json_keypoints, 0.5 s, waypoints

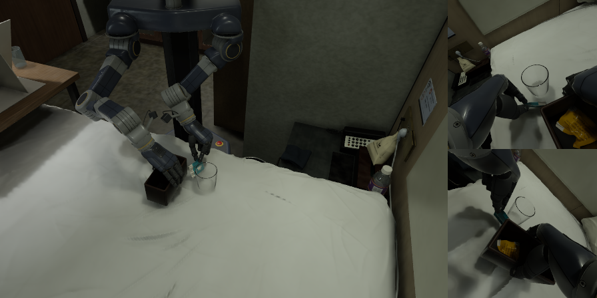R 590 -11 711, -2 -4 -100, 39 92 -5, 74, tips 15 4 125, 21 95 127, 4 92 125, -13 92 122, -28 101 104. L 522 94 719, 24 -10 -97, -38 -92 0, 0, tips 13 -37 125, 16 -52 126, 7 -44 65, -10 -41 58, -22 -41 52. Base. Camera 1294 149 1481, -73 3 -68, 3 100 1
{"right": {"points": [592.8, -6.0, 830.8, 571.9, -54.6, 713.3, 608.4, 32.0, 708.6], "thumb": [14.6, 4.4, 125.0], "index": [20.7, 95.3, 126.5], "middle": [4.0, 91.7, 125.3], "ring": [-12.5, 92.2, 121.5], "little": [-28.0, 101.3, 104.0]}, "left": {"points": [493.4, 105.9, 834.5, 518.3, 85.0, 718.5, 525.9, 103.5, 718.6], "thumb": [12.9, -37.1, 125.0], "index": [16.5, -52.1, 125.8], "middle": [6.7, -44.1, 65.1], "ring": [-9.7, -41.1, 57.5], "little": [-21.5, -40.6, 52.3]}, "base": [0.0, 0.0, 0.000]}

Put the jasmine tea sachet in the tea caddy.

{"right": {"points": [582.6, -30.8, 820.8, 566.5, -68.1, 701.2, 597.2, 4.8, 700.5], "thumb": [15.6, 44.6, 119.0], "index": [20.6, 82.7, 128.4], "middle": [4.3, 77.5, 124.1], "ring": [-12.2, 85.8, 121.7], "little": [-28.1, 101.3, 104.4]}, "left": {"points": [473.9, 122.5, 909.3, 492.1, 95.9, 793.3, 504.4, 111.7, 793.3], "thumb": [18.0, -65.3, 113.1], "index": [21.9, -25.0, 112.2], "middle": [6.7, -44.6, 63.1], "ring": [-10.6, -43.1, 55.5], "little": [-21.5, -41.5, 51.3]}}
